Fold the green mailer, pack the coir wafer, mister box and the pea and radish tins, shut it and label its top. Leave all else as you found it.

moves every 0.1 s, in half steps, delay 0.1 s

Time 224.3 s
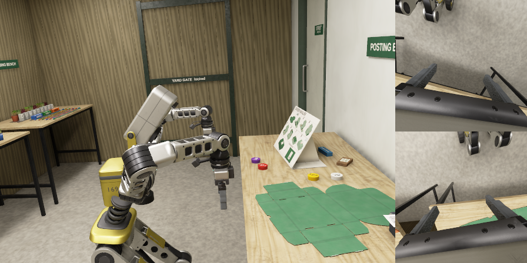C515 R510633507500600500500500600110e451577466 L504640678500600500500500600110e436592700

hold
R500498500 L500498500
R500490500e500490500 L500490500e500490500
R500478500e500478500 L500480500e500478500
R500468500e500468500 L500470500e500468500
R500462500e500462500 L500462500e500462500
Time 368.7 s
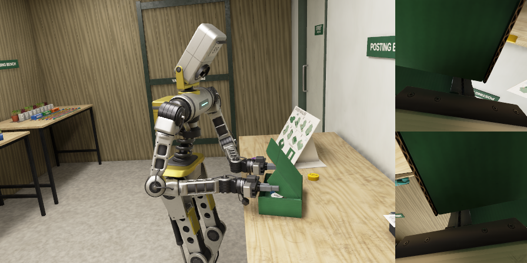C515 R569640538594498466534499594002e445633552 L587640592595498469531501595002e531634681

hold
R500502500502502501512
R502500504507510498500 L500502497493490502500
R498500509513518497500 L498502493486480504500
R467502511502502501500 L498502493489482504500
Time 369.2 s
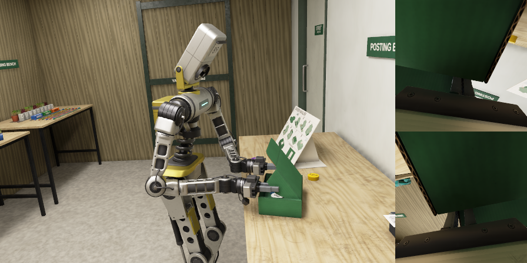C515 R569640539592498461538495592015e447634557 L587640591596498473527504596002e528635676

R431502510486478507500
R431498507487476515500
R454488505498488524500e449464468
R469484506505496528500e473466451
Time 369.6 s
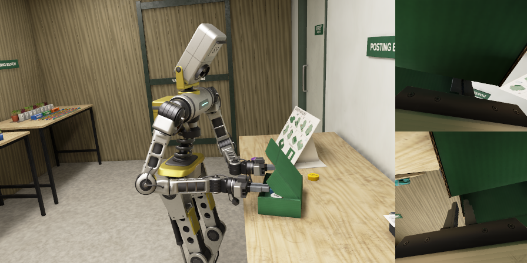C515 R557640541595504470529502596014e432627549 L587640591598498479521508597002e527636674

R471488507506498531506
R483488499499486533500e504450399
R504484485490468534500e524430372
R516480474485456534507e541400354
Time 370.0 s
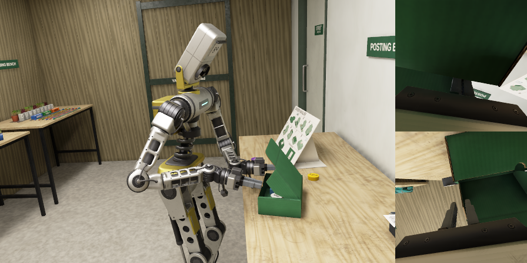C515 R552636541594526478520508598020e433615527 L587640591598498478522508597002e528636674

R512476473480450536500e549370358
R505476475479450537506e554346376
R500480479482458534500e551356412
R497484476486466530500e537388450
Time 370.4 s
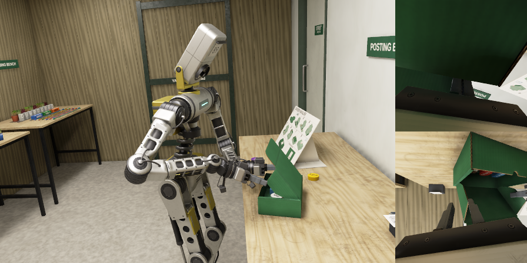C515 R554631536587549505482522596033e443586502 L587640591598498478522508597002e527636674

R497486476487470525500
R498486477488472524507
R498484480488470524500
R497482482487466525500
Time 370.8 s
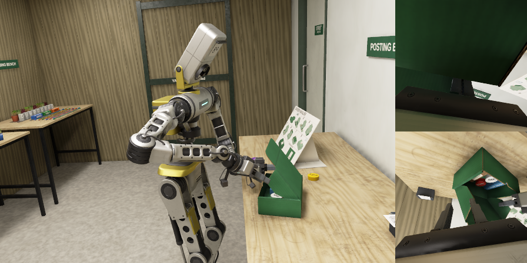C515 R554628531573566517457525587040e447575498 L587640591598498478522508597002e527635674

R497482482485464527507
R497478476483458533500
R499468470482450537512
R521452475482448534500
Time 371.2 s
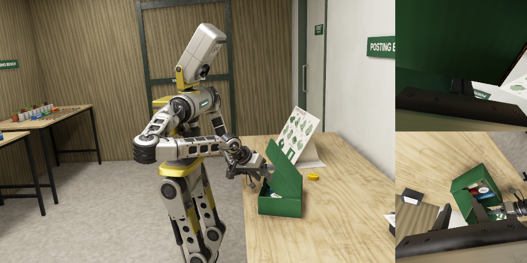C515 R553623525550582527429522567058e457580497 L587640591598498478522508597002e527635674

R546440489482450527512
R570430507487460515500 L502502501499500502500
R583428523492470506504
R578446553496480502500
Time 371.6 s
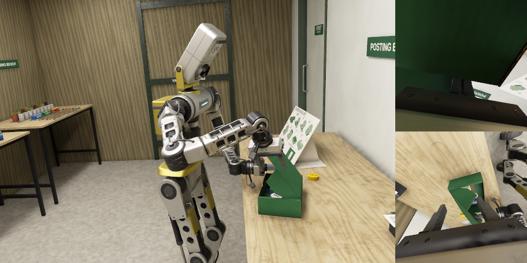C515 R564610524527591531408514538075e486584500 L587640591598498478522508597002e527635675

R564466585497488500500
R549484606
R540494614
R533506616e557506538
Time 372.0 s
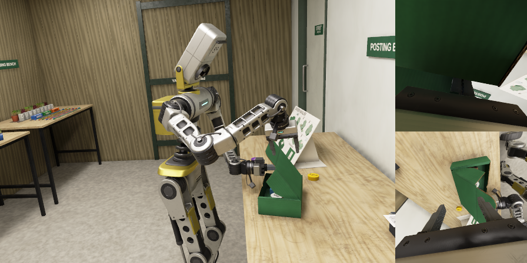C515 R577603542523592531406514530075e504584508 L587640591598498478522508597002e528635675

R526518618e553508539
R522524620
R517526616501500498497
R501524577500500497500
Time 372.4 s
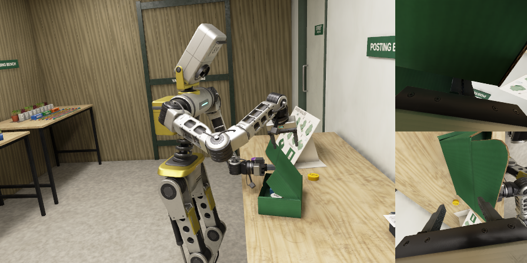C515 R583607568524592531406514530075e516586517 L587640591598498478522508597002e528636675

R484522531500500497497
R477522509500500494500
R476528506
R481532505500500497500
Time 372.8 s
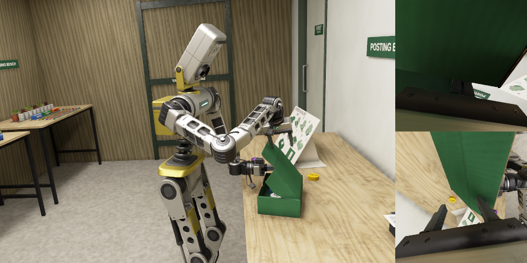C515 R580610576527591530406518531069e514590517 L586641591598498478522509597002e527636675

R485536503498500496496
R489540501
R497542497498500496500
R501540496498498496500
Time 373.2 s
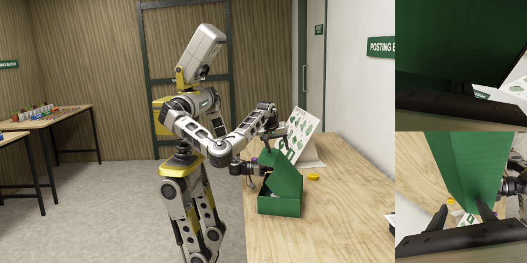C515 R578616577529591530407520531065e511593516 L587641591598498478522509597002e527636675

R504538495497500495495
R508540494497500495500
R512536492497500497495
R508530494500500506500
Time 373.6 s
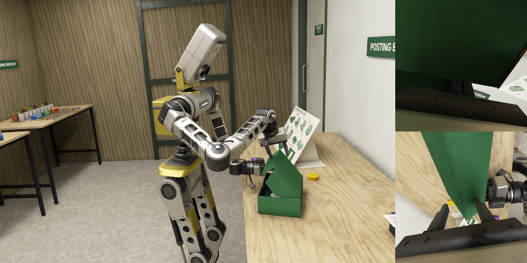C515 R579622576532590529407523530055e509596516 L587640591598499478522509597002e527636675

R500524497504500517493
R497518497506500524500
R497516497506500524500 L496498499
R497512497504500514500
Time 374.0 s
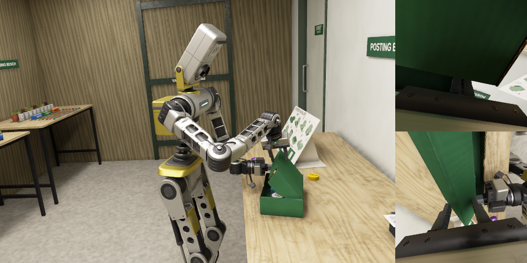C515 R579626576520592533405510530048e512596519 L587640591598499479521508597002e527636674

hold
hold
hold
L498498499500500497512
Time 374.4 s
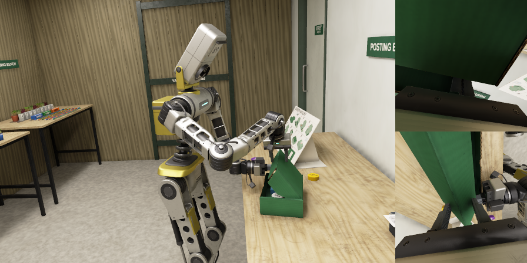C515 R579626576517593534405506530049e512596519 L587640591598499479521508597002e527636674

hold
hold
hold
L497502503500502500500
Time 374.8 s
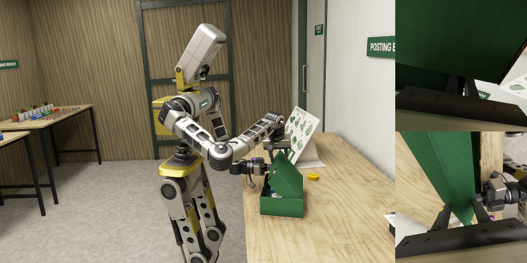C515 R579626577517593534405506530049e512596519 L587640591598498479521508597014e527636674

L470502517510516498500
L438502534520530498500e499488591
L428494542524526518500e489486588
L441484536528514542494e479492556
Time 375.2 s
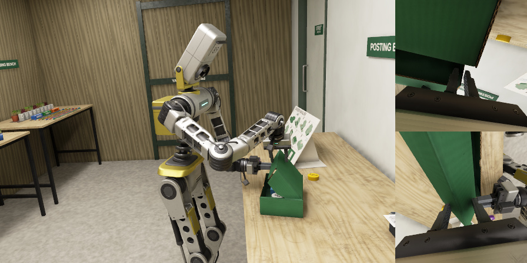C515 R579626577517593534405506530049e512596519 L576639597593505464536498593014e527634689

L484482541525516547500e488486555
L528486550522528542500e527466577
L555488556519534537493e568440591
L554490551516534534500e584422586
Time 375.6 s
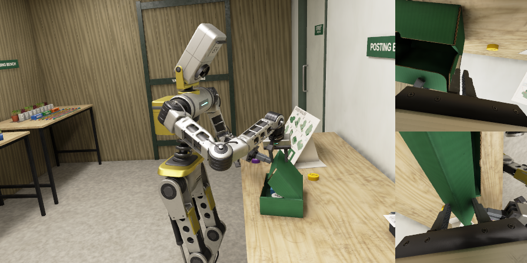C515 R579627577517593534405506530049e512596519 L579636607579540453553495585000e532627704

L548494546516532534500e582406579
L546498541514530536500e576398569
L558516515504526542500e568418534
L572536482494520550500e563454490
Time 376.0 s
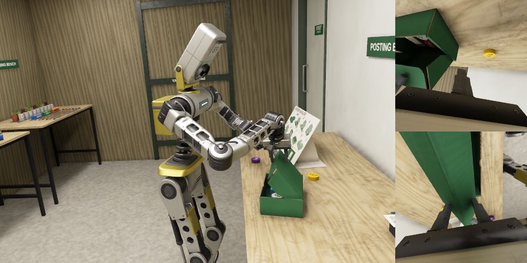C515 R579627577517593534405506530049e512596519 L590636614553562442571505570000e548607717

L580542460489514553500
L582542452486512554500e556500437
L578544451485510552500e545516418
L567538452487510547500e539518413
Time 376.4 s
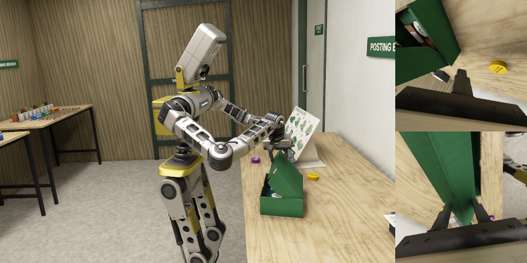C515 R579627577517593534405506530049e512596519 L608645605521571433569538562000e560606704

L554534457489510541500
L552532460490508536500
L530532439491506529500
L499536405495504519500
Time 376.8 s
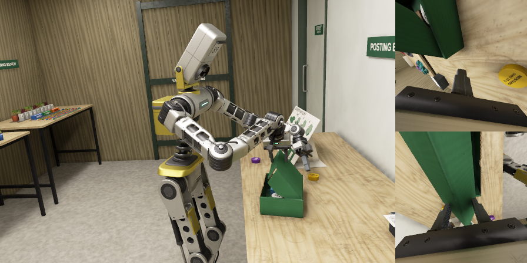C515 R579627577517593534405506530049e512596519 L619651594498568427559560554000e567608684

L474538384499502510500
L461536378
R490522499494502485500 L458524413
R473546504487502460500 L461510465
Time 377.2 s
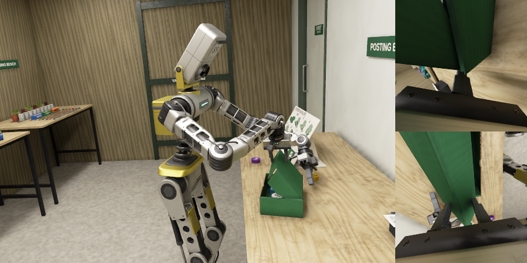C515 R578628577521592532405511531049e510597518 L611658571494568427557563553000e566610664

R466554506485500453500 L473504501
R475546505488500461500 L488502508
R483538501490500468500
R486536501490500471500
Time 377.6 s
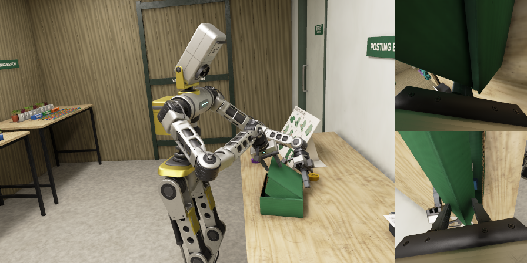C515 R572637579548584524414542528049e497604514 L608658571494568427557563553000e565612667

R487536500491500474500
R490534499492500478511
R487528500
R485518503502500507515
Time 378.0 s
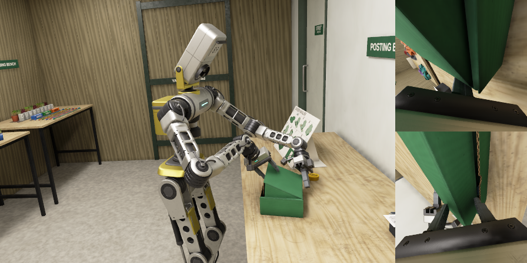C515 R570643579561577519421556526061e490609514 L608658571494568427557563553000e565612667

R481516505506500521500
R479514506507500526500
R476522506506498524500
R483526504506498515500
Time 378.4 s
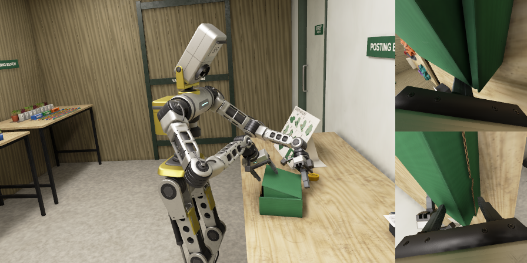C515 R566646580549584523414543528075e491608514 L607659572494568427557563553000e565612667

R490528502502500510500
R492528501501500508500
R493528502501500508500
R492530504504500508500
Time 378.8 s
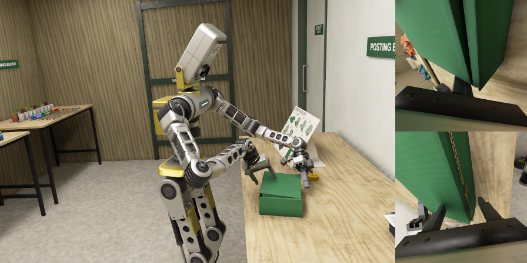C515 R564652581544586524412537528075e491609515 L607658572494568427557563553000e565612667

R493520502
R497510500500500503500
hold
hold
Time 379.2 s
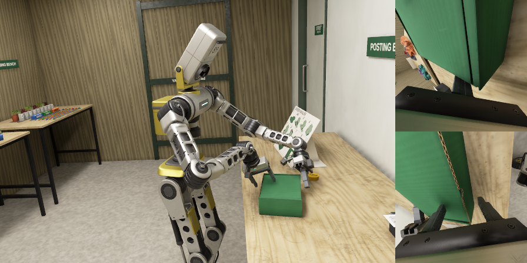C515 R564653581543587525411536529076e490610515 L607658572494568427557563553000e565612667

hold
R497500500 L505494504
R497470500 L523460522
R498434499500500503475 L539424543e528466539
R503412500 L521404556
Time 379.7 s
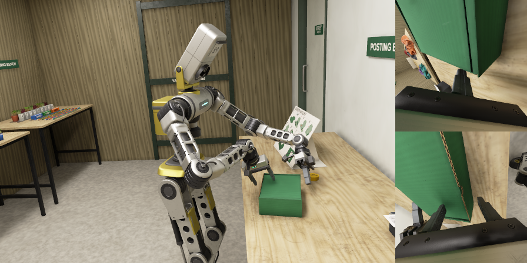C515 R563647581542587525411535529064e492608514 L612650576494568427557562553000e568608671

R500418500 L484406560
R500448500 L443418552501498498500
L421436541
L441466524
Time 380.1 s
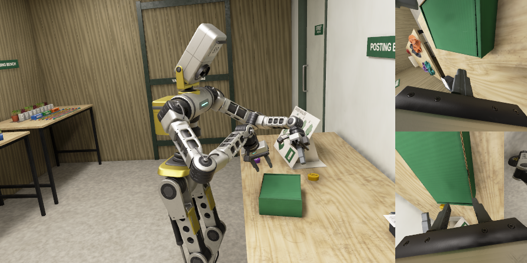C515 R563636581542587525411534529051e495604513 L603632588496568427557561555000e568605689

L478490508
hold
hold
hold
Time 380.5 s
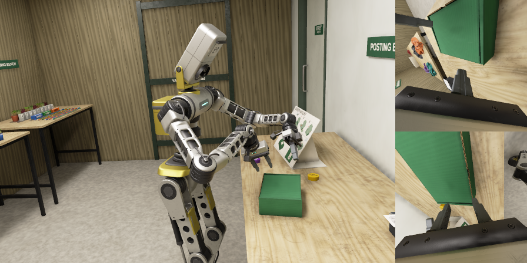C515 R563636581542587525411535529051e495604513 L600631589495568427557562554000e567605691

hold
B503500504
B512500518
R502500501 L502500501 B524501536
B534502552
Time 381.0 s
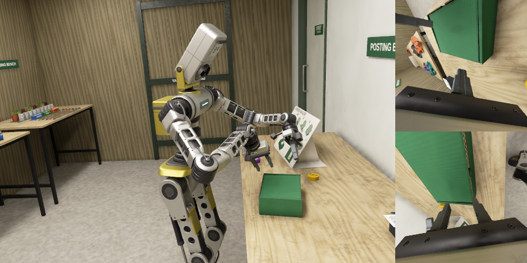C515 R567635583541587527410535525051e506604512 L604631592498568427555562556000e569605694

B540502560
R502500501 B540502561
L500500500 B535501554
B526501540
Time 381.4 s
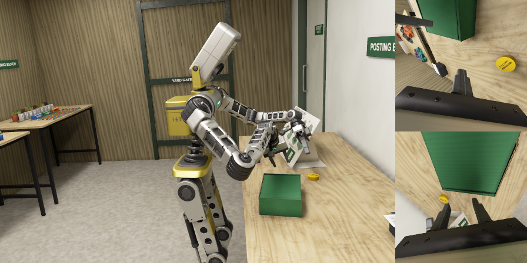C515 R590636595536587534407534509051e541604515 L624631610511568428544562565000e571605704

B514501521
hold
R497498497 L497498497
hold
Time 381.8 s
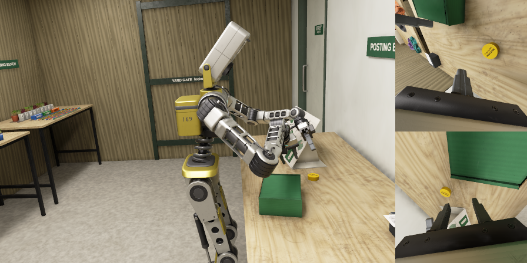C515 R596636600534587535406534504051e549604516 L630631617515568428541562567000e571605706

hold
hold
hold
R517498449494506492500
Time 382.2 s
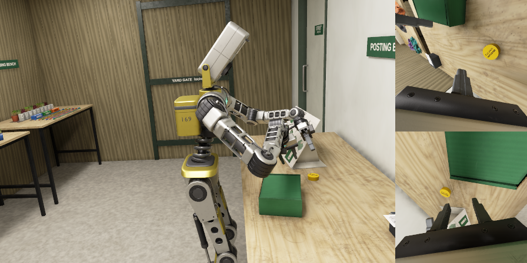C515 R596635599534587535406535504051e548604516 L629631616515568428541562567000e571605706

R534496398488510487500
R539494373486512483500
R537496375486512483500
R535498375487512484500
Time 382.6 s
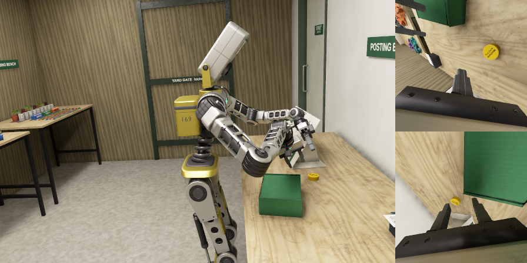C515 R602635578545586525411544508051e537596503 L629631616515568428541562567000e571605706

R533498376489510485500
R532498375490510487500
R532500378492508491500
R533502379492508491500
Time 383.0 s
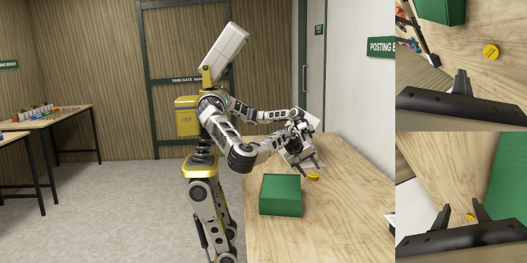C515 R609634552555583515416554510051e524587494 L629631616515568428541562567000e571605706

R535504378495508491500
R536504379495506491500
R539502379494506492500
R542506381492506491500
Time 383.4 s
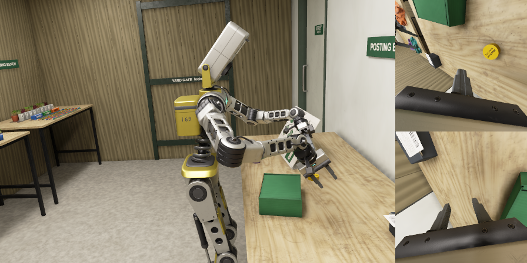C515 R616635525560579509420559512051e518581491 L629631616515568428541562567000e571605706

R544506383493506489500
R548510384492506488500
R554512389490506487500
R561522402485506480500
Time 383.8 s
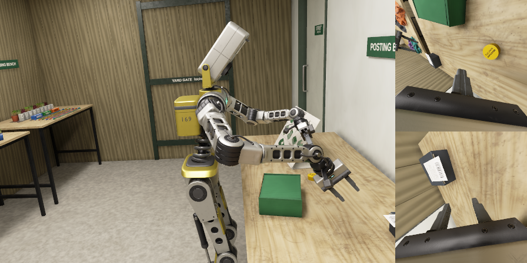C515 R626637500567575501426566511051e520583492 L629631616515568428541562567000e571605706

R565528419484508476500
R546524452487506484500
R521512481494504492500
R507504498
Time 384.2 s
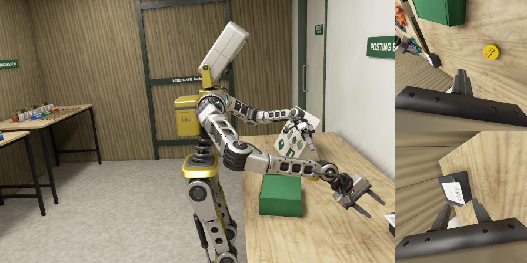C515 R637641485575565492435576508051e525588495 L629631616515568428541562567000e571605706

hold
R502500501
hold
R503502500500500500486
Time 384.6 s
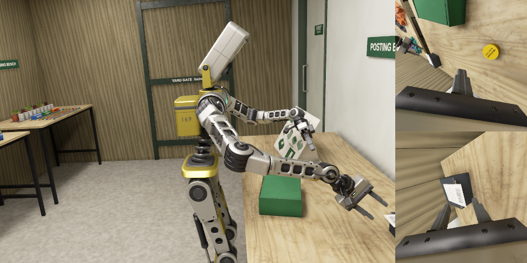C515 R637642485576565491436576508051e525589495 L629631616515568428541562567000e571605706

R516514500
R528526500500498500500
R535532498
R537532497
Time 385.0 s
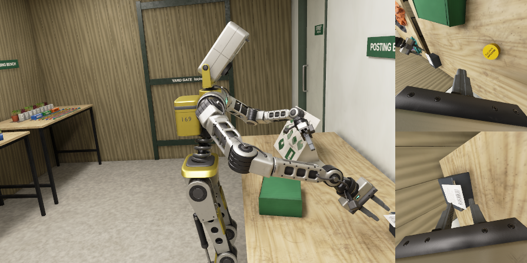C515 R642646484576565492436576507037e531592498 L629631616515568428541562567000e571605706

R534532497
R532528496
R521516497
R508506499
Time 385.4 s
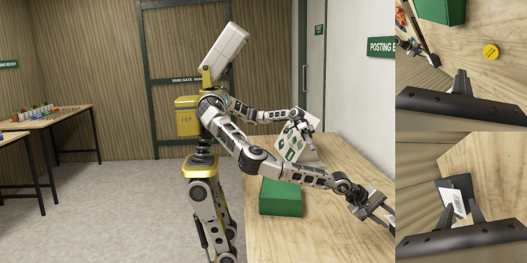C515 R648652484576565492436576507037e539596504 L629631616515568428541562567000e571605706

hold
hold
R500500500500500500463
hold
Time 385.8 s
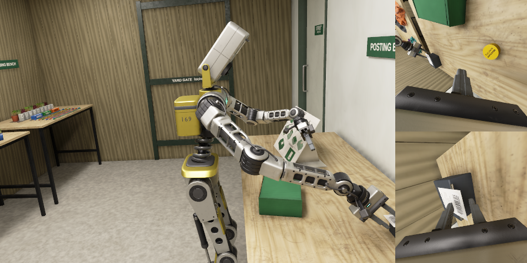C515 R649652484576564492436576507025e540596504 L629631616515568428541562567000e571605706

hold
hold
R496518499e500496497
R479508500e480488483
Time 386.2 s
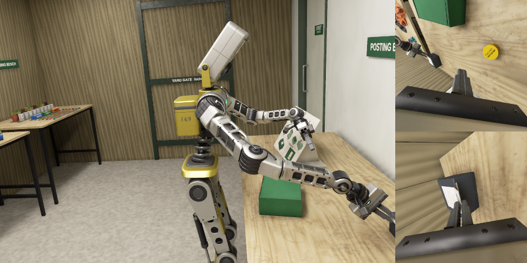C515 R649649484578562492438578507005e539595503 L629631616515568428541562567000e571605706

R461494503e459480471
R445482506
R449472504500500506500
R466454503
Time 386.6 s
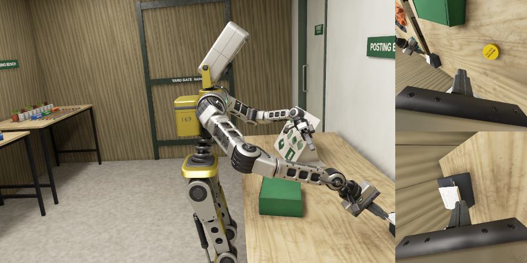C515 R640645484577564491437577507000e529590497 L629631616515568428541562567000e571605706

R471452504
R471452504
R472454502
R483472501
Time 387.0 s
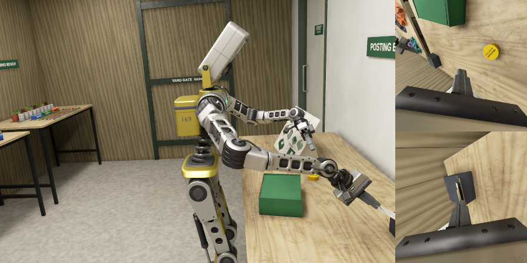C515 R634634485576564491436577507000e522584492 L629631616515568428541562567000e571605706

hold
hold
hold
R480464502 L528488508514488502511
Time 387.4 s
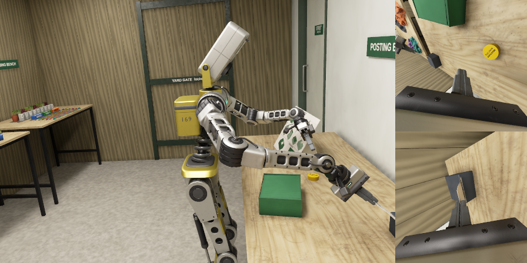C515 R634633485576564492436577507000e521583492 L629631616515568428541562567000e571605706

R466436503 L557474516529476503523
R473450501 L569466521535470506500
L569468521535470506511
R500500500 L569468521535470506500
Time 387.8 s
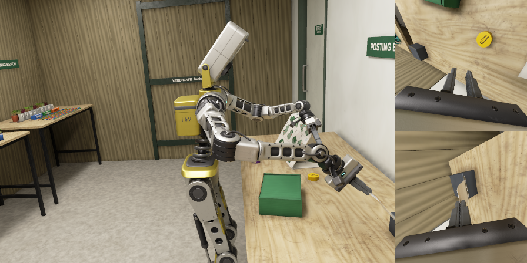C515 R629624486576564492436577507000e515577490 L643625620524583450524545586034e581595699

L563470521533472504500
L538480514520482501500
L512492505
hold
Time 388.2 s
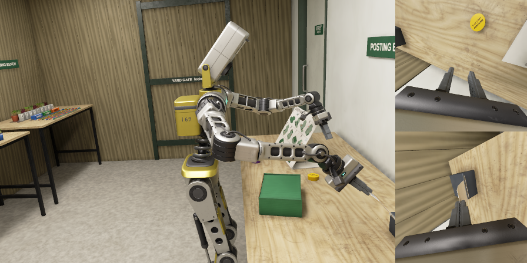C515 R629624486576564492436577507000e515577490 L651621623529590467511531594034e587588691

L500500500500500500500
hold
hold
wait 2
B498500496
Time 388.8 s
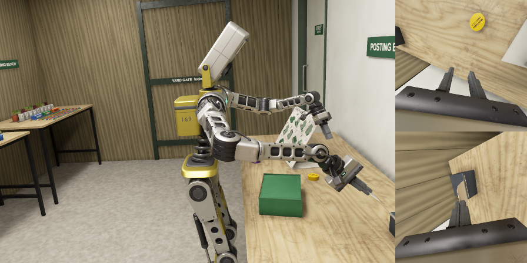C515 R629624486576564492436577507000e515577490 L651621623529590467511531594034e587588691

B493500486
B486500472
L497498497 B479501458
R494498498 B473501446
